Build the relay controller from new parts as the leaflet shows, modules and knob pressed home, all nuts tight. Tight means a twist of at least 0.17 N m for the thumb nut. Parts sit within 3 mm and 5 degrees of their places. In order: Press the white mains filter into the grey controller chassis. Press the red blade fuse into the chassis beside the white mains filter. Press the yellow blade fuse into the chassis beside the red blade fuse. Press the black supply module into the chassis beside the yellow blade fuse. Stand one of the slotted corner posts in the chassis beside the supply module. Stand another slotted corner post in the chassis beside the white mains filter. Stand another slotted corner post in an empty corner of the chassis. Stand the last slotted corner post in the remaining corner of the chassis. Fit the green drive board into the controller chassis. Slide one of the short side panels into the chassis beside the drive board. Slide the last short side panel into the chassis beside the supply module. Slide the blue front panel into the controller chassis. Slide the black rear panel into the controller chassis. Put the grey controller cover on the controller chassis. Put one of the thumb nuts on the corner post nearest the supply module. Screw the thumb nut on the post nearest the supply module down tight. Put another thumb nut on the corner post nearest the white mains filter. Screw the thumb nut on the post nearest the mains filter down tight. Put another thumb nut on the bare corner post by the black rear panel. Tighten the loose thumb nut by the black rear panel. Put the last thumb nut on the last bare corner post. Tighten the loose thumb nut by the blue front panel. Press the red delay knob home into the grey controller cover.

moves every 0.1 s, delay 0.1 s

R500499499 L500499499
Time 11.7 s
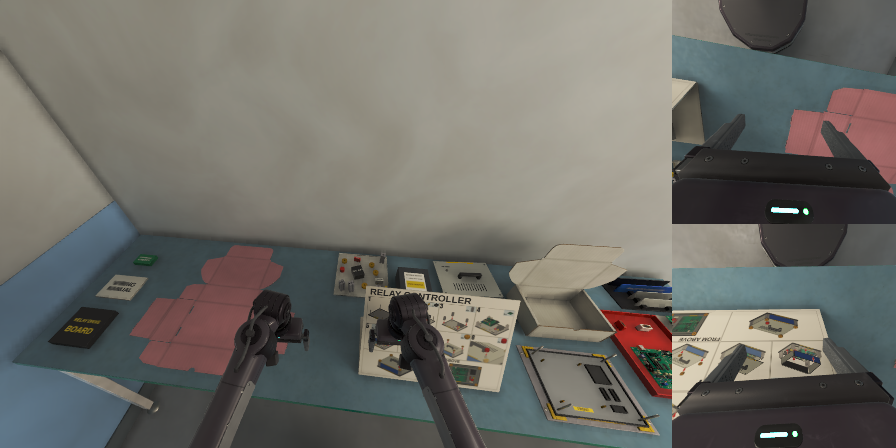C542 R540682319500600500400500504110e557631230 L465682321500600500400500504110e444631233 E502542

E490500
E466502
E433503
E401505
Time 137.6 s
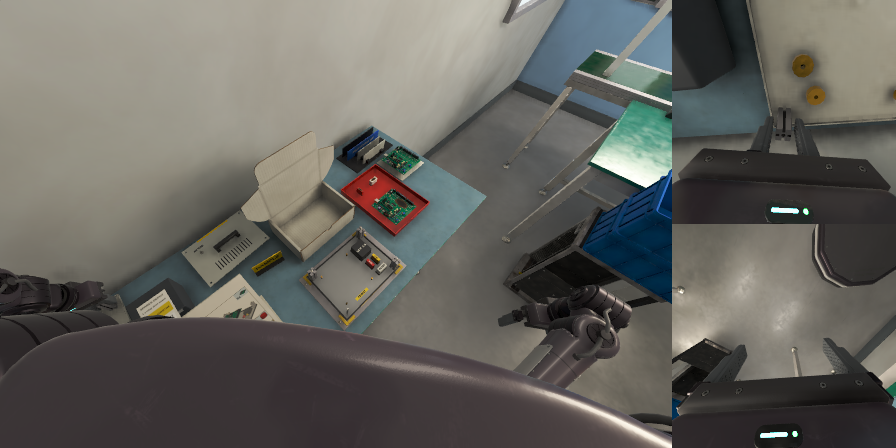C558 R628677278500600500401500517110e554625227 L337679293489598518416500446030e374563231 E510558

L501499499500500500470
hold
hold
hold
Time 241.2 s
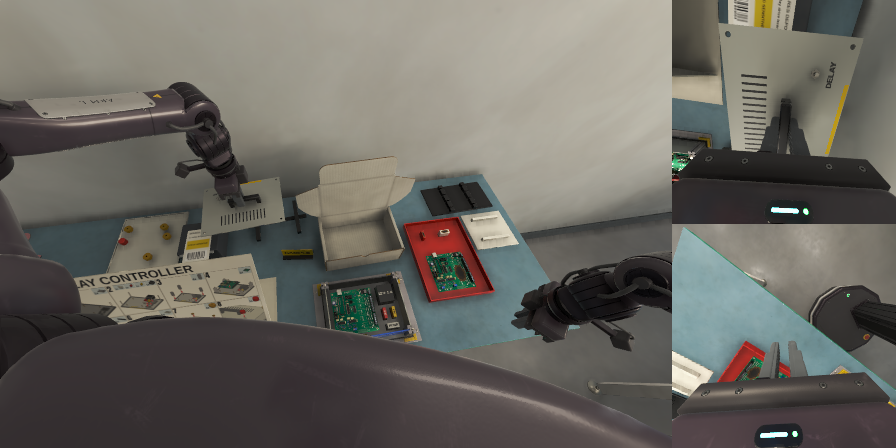C558 R610657278499600500436500423012e631553216 L431637355499600500478499597013e393540298 E510558

L502443490e494481489
L504444488500503500500e496478489
L511450480500513500500e499473489
L518459472500524500500e500475489
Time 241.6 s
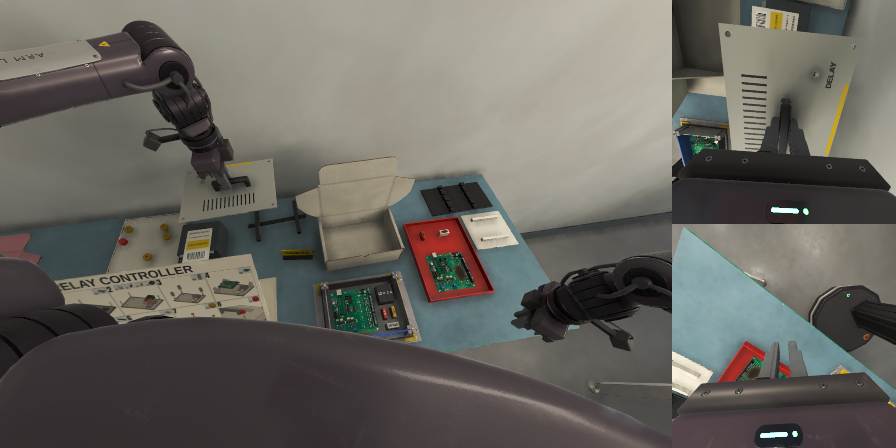C558 R610657278499600500436500423012e631553216 L434614349500600501487499599013e389531292 E510558

L523473467500532500500e501481491
L526486465499536500500e503483494
L527494467499538500500e505487499
L528497469500538500500e506490502
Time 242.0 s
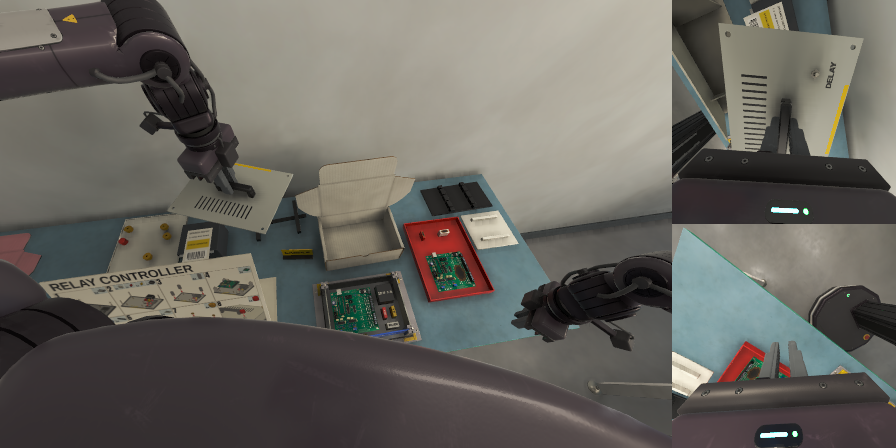C558 R610657278499600500436500423012e631553216 L445606336499600501539500592013e389524289 E510558

L530499471500538500500e509491506
L531498473500538500500e513490509
L533498476499538499500e517489512
L534498479499538499500e521487514
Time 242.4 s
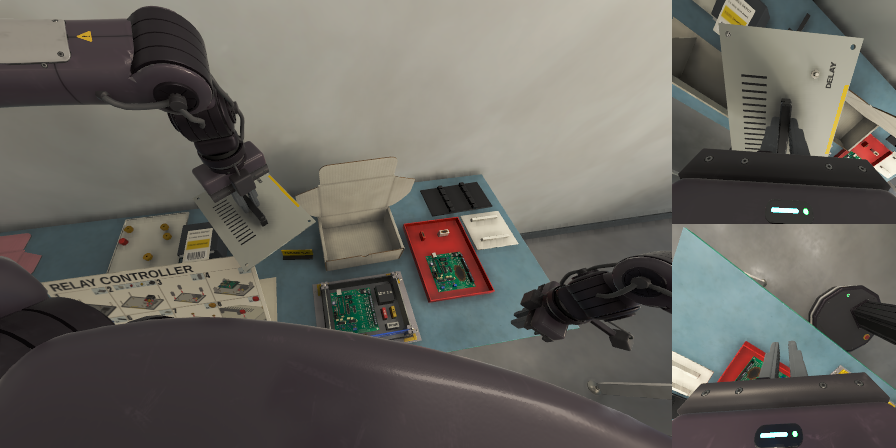C558 R610657278499600500436500423012e631553216 L459606324500600500584500554013e394519292 E510558

L535499481500538500500e525485515
L536499481501538500500e528486516
L536499481500537499500e530487515
L536499482499537499500e532487514
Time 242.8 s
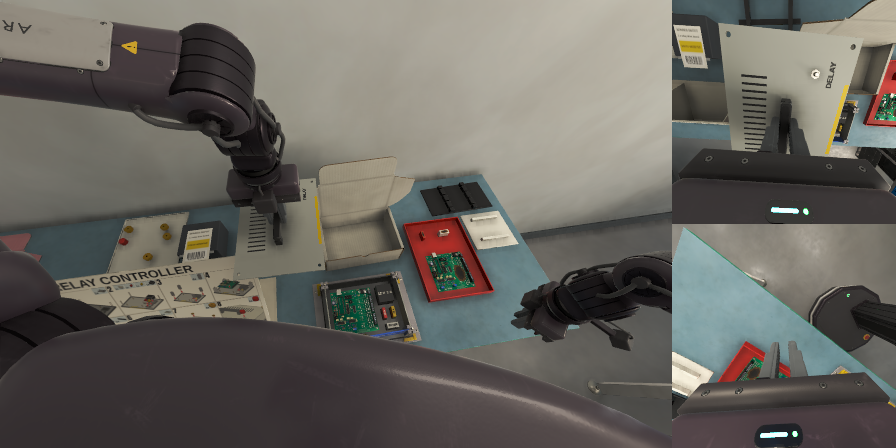C558 R610657278499600500436500423012e630553216 L475606316500600501600500498013e406513298 E510558

L535499483500538500500e533492515
L535499483500538500500e534495515
L536501483500537499500e536495514
L537504483500537499500e540494512
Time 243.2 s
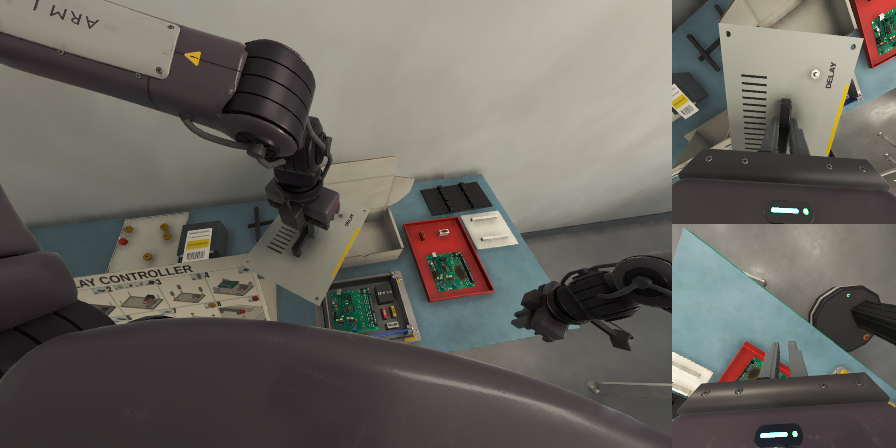C558 R610657278499600500436500423012e630553216 L491607309500600500582500443013e421509305 E510558

L539512484500538499500e546497511
L540521486500536500500
L537531490500530500500
L533539494500524499500
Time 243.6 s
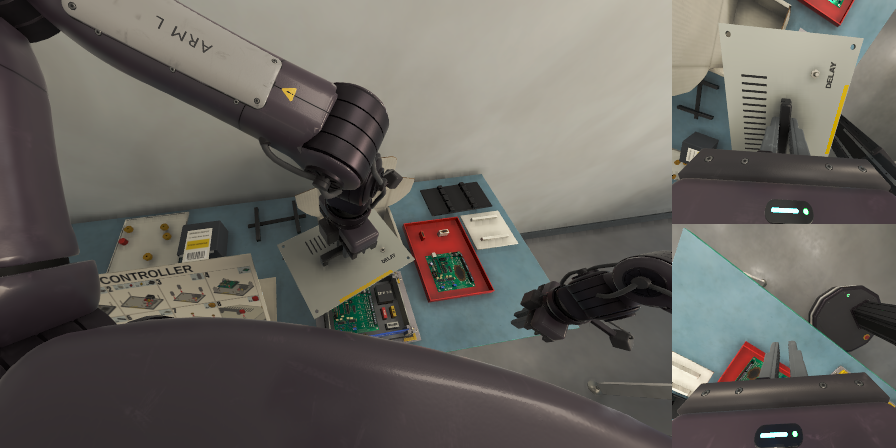C558 R610657278499600500436500423012e630553216 L509616303500600500541500409013e443511310 E510558

L528545498500518499500
L523548500500514499500
L516548500500510499500e536529506
L510548500501506500500
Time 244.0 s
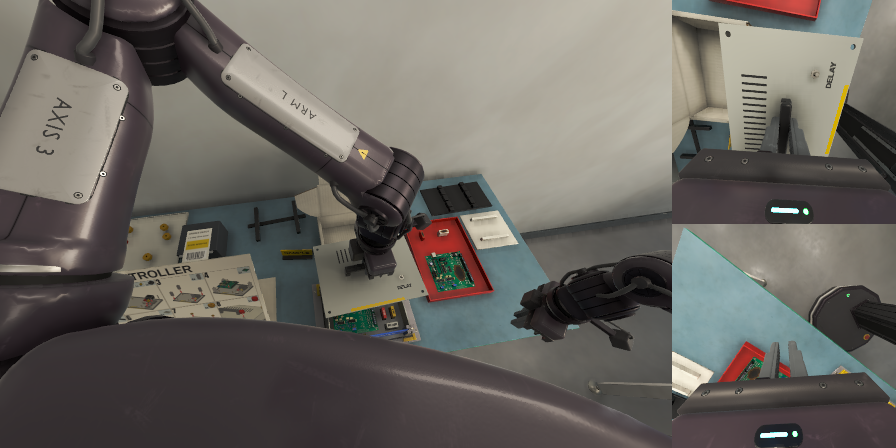C558 R610657278499600500436500423012e630553216 L520638302500600499517499402013e461523314 E510558

L504544501501502500500
L499539500
L497527500
L497516500
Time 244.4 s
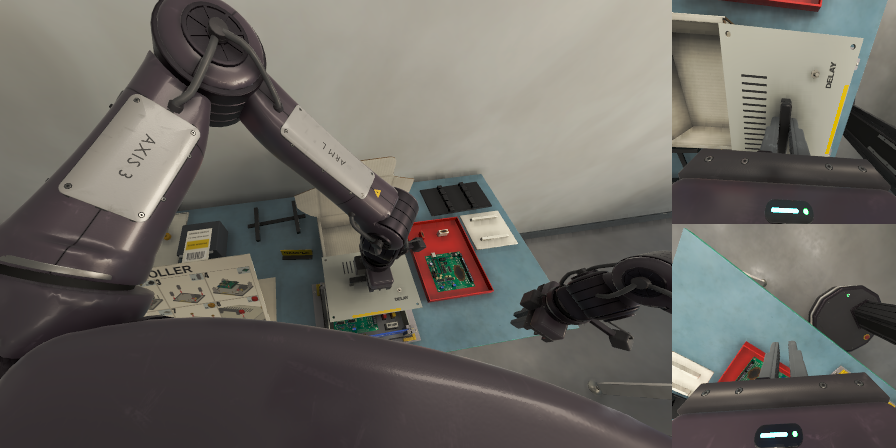C558 R609657278499600500436500423012e630553216 L521655302500600500515500401013e468534316 E510558

L498506500
hold
hold
L499499496
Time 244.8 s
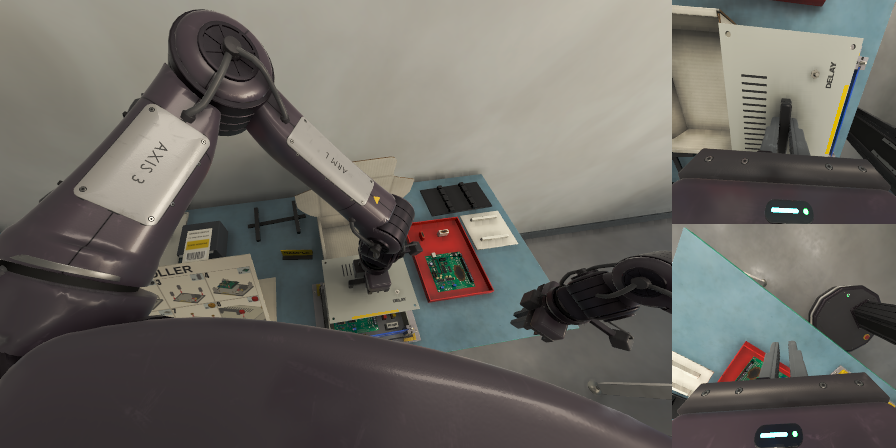C558 R610657278499600500436500423012e630553216 L521657302500600500516500401013e468536316 E510558

L498500491
L497503484500500499500
L497505478
L497507475e504513501
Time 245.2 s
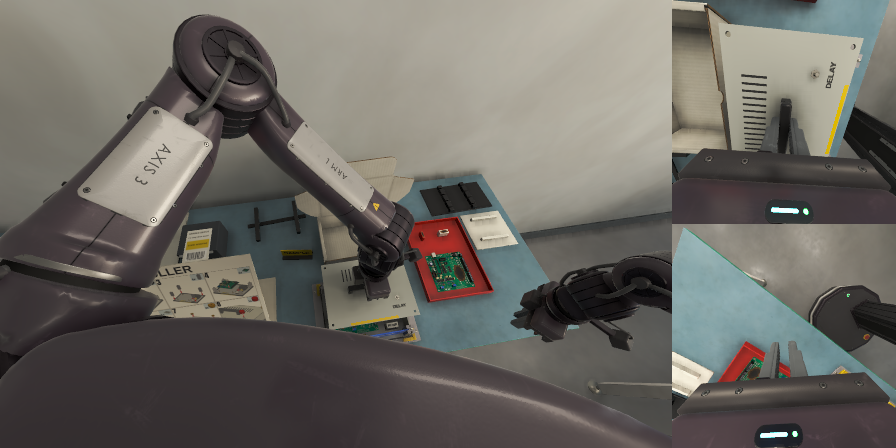C558 R610657278499600500436500423012e630553216 L521659296501600500516500401013e470538316 E510558

L497508478e502519502
L497508486
L498507495
L499504499
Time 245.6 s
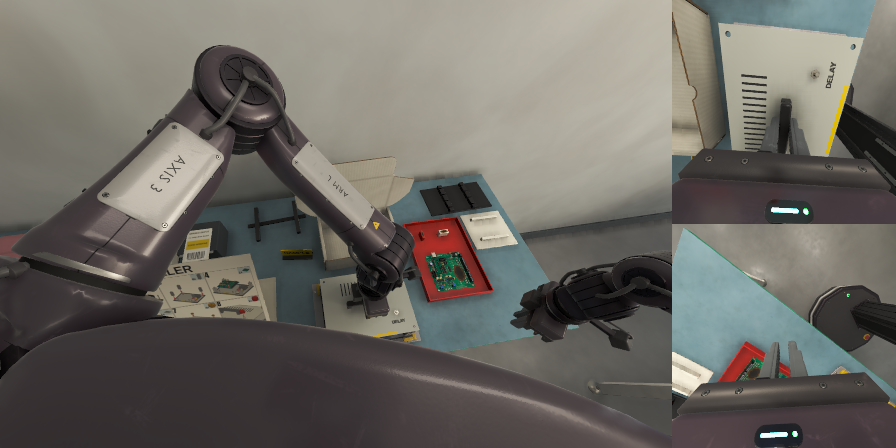C558 R610657278499600500436500423012e630553216 L520663290501600500516500401013e470544317 E510558

hold
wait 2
L498499499
L498502499501500499500e498507501
L499504499e496512502
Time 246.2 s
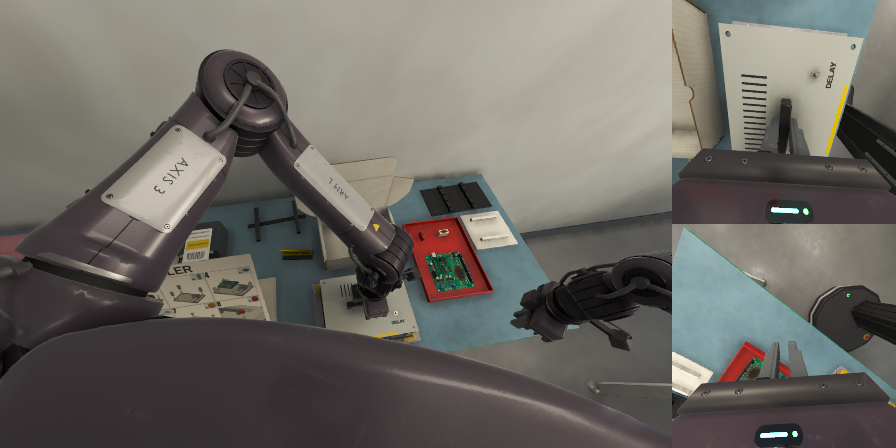C558 R610657278499600500436500423012e630553216 L520664290501600500516500401013e470545317 E510558

L499504499e499512501
L499504500e499510501
L499504500e501506500
L499504499e501506501
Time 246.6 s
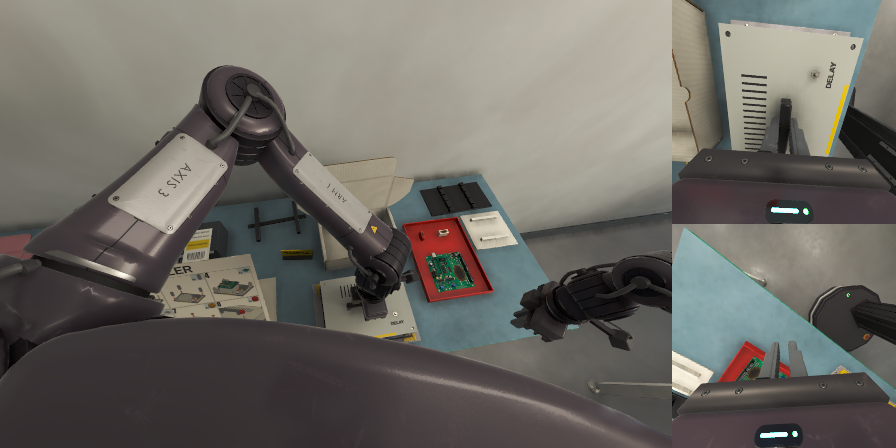C558 R610657278499600500436500423012e630553216 L520667290501600500516500401013e469550318 E510558

L499503499
L499504499
L499504499
hold
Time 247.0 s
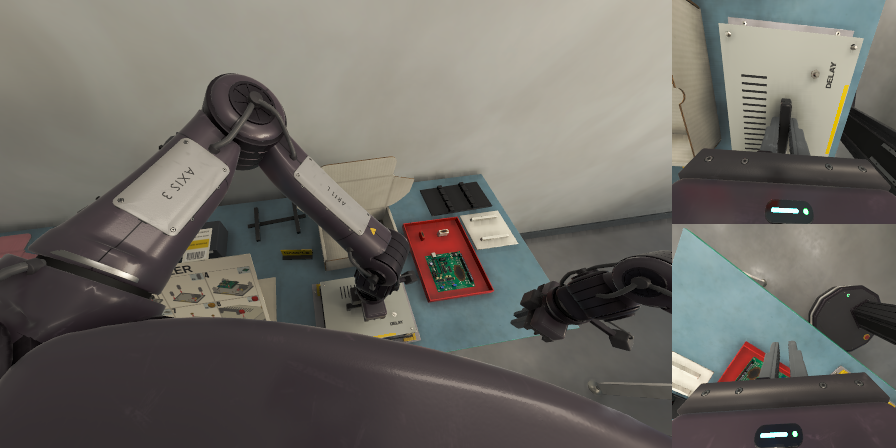C558 R610657278499600500436500423012e630553216 L520669290502600500516500401013e470551317 E510558

L499500499
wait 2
L499499499
L499500499501500500511
hold
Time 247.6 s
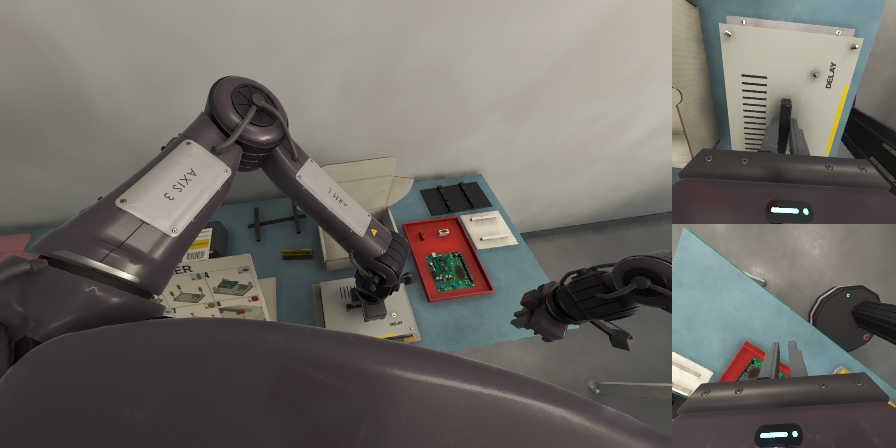C558 R610657278499600500436500423012e630553216 L520669290501600501516500401013e470551317 E510558

hold
hold
hold
hold
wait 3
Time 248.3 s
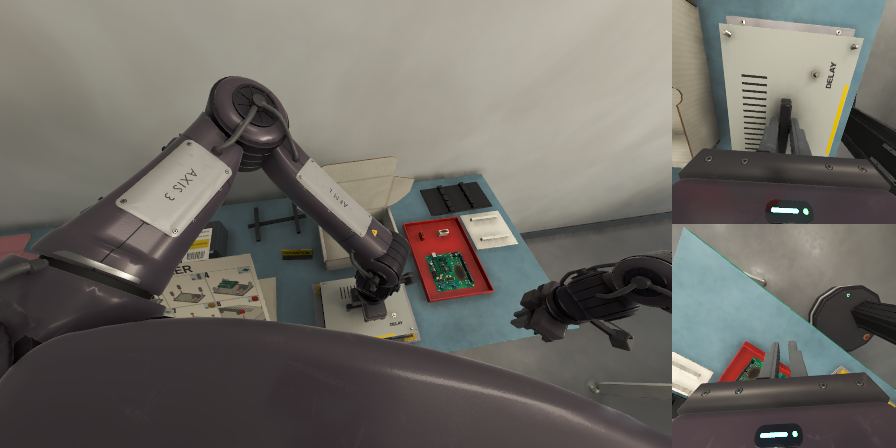C558 R610657278499600500436500423012e630553216 L520669290501600501516501401024e470551317 E510558

L499499500
L499498500
L499496500
L499493499
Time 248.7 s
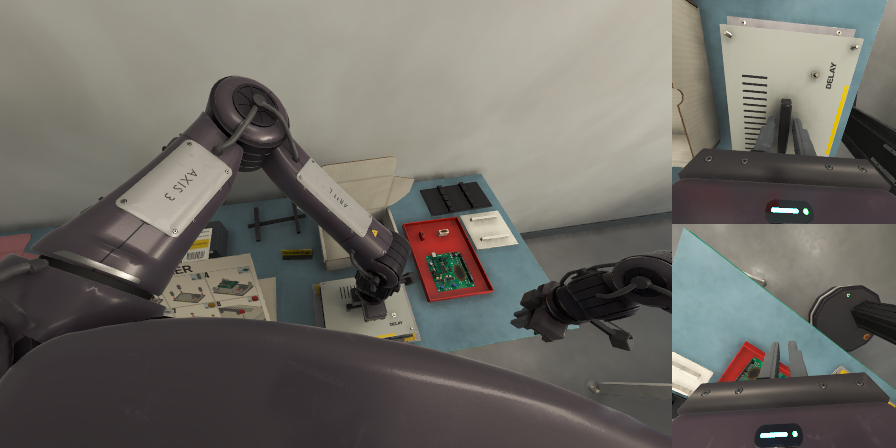C558 R610657278499600500436500423012e630553216 L520668290501600501516501401024e470551317 E510558

L498486499
L497479500
L492474507
L485472515
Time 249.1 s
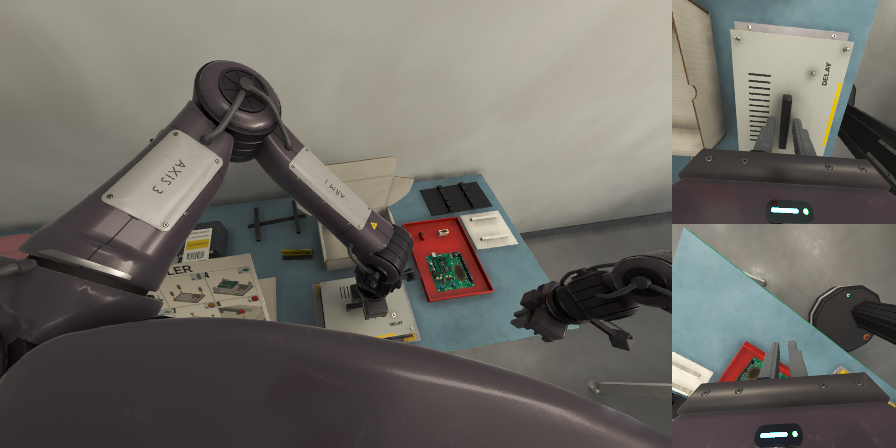C558 R609657278499600500436500423012e630553216 L519660292501600501516501401024e466545318 E510558

L475477526499500500500
L468484534
L466488536
L468489534e466484499
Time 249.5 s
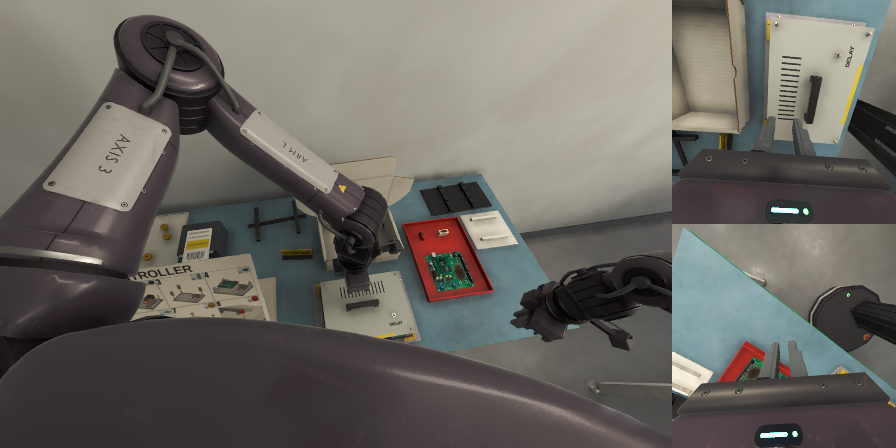C558 R610657278499600500437500423012e630553216 L507652305501600500516500401024e449536320 E510558

L473490528e475485497
L479492521500500501500e481490497
L486494514
L491496508
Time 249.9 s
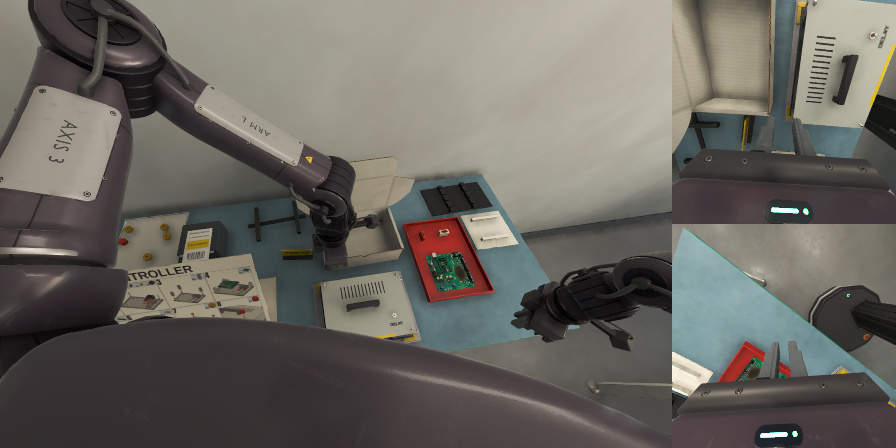C558 R610657278499600500436499423012e630553216 L498648316501600500516500401024e440531319 E510558

L495498504
hold
hold
hold
B499501497
